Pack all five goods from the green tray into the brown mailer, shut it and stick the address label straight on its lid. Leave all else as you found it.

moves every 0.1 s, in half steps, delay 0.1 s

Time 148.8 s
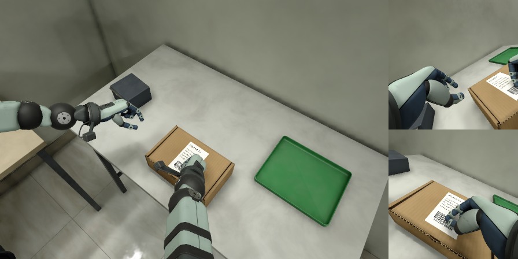C555 R496672334457586527562506578000t511537601i519539604m505537556r492535550e504596239 L461646360556583498443537427007t513475604i513446605m505464562r492466555e367584309

Ri498498499m500500498r500500498
Rr500500498
Rm500501498
R502506499 Lt500502500i500498500
R502486499t500496501i498504501m500500502r500500502 Lt500506500i500494500
R505460497500502500500t499480503i498516504m500500505r500498505 Lt500509500i500491500
R515434483505502497500t500470503i498529504m500499508r500499506 Lt500511500i500489500
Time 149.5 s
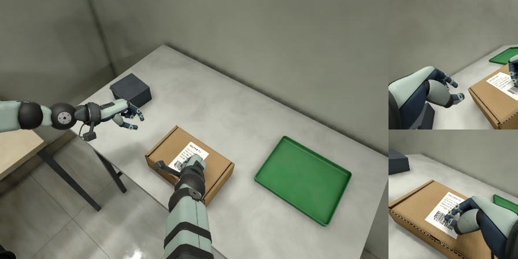C555 R496671334457587526562507578000t510538600i519540604m505538553r492536547e503595238 L461646360556583498443537427010t513477604i513445605m505464562r492466555e367584309

R530430463506500491500i498526502m500499507r500500505 Lt500509500i500491500
R547444447510500486500t501485500i498517499r500499505e514482435
R563462439512500485500t501495500i498506498r500499503
R568472436512500482500i497502498m500500501 L502500499
R568472436512500482500t501501501i498500499
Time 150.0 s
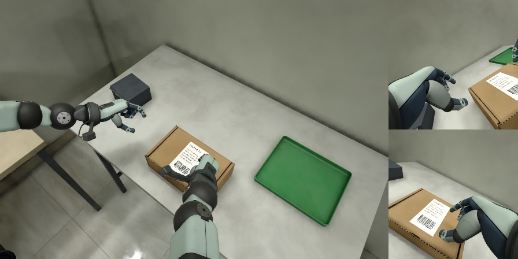C555 R509655323467588534563494578032t511509603i516569607m505536562r492534555e506589218 L461646360556583498443537427027t513488604i513433605m505464562r492466555e366584309

R565470435512502482500
R562470437512502482500i499499500
R553474446510500486500
R542482458508500490500t501501500
R522492478503500493500i499499499
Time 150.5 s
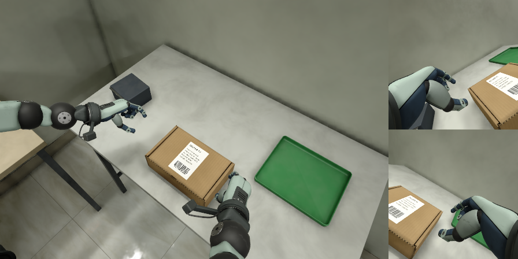C555 R524649308479588543561477576030t512510604i513569606m505536562r492534555e510591201 L461646360556583498442537427028t513489604i513433605m505464562r492466555e366584309

R506496494t501501500
hold
hold
hold
hold
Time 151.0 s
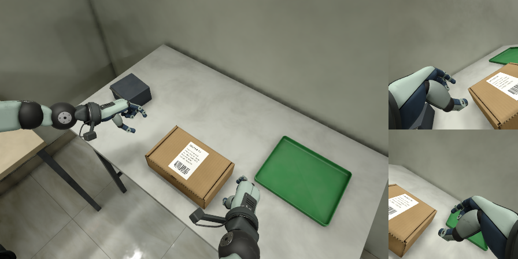C555 R528648306482588544560474575029t513511604i512568605m505536562r492534555e510592198 L461646360556583498443537427028t513489604i513433605m505464562r492466555e367584309

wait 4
R497500499 L496498498
hold
R497498499
hold
hold
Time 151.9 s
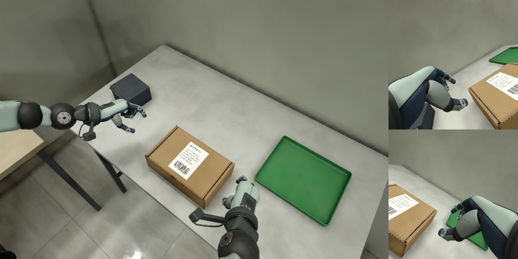C555 R527648306482588544560474575029t513511604i512568605m505536562r492534555e510592198 L461646360556583498443537427028t513489604i513433605m505464562r492466555e366584309

hold
hold
hold
hold
hold
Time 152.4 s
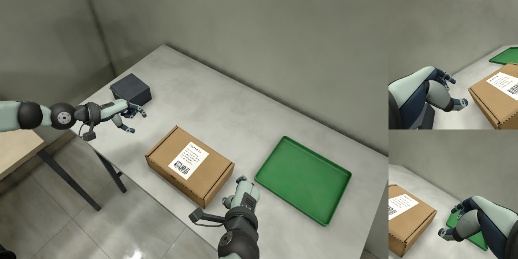C555 R527648306482588544560474575029t513511604i512568605m505536562r492534555e510592198 L461646360556583498443537427028t513489604i513433605m505464562r492466555e366584309

hold
